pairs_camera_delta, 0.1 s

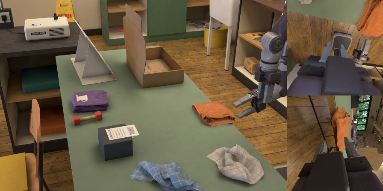R 438 66 1601, -90 44 -5, -35 -78 -52, 59. L 468 7 1348, 3 88 47, -27 -44 86, 29. Base. Camera 815, -1 -89 -47

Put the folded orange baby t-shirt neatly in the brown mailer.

R: position x=-6 y=+2 z=-2 rotation rx=-0.3 ry=-0.4 rz=+0.7 grip=+3 | L: position x=+0 y=+0 z=+0 | base forward=+0 left=+0 turn_left=+0.0
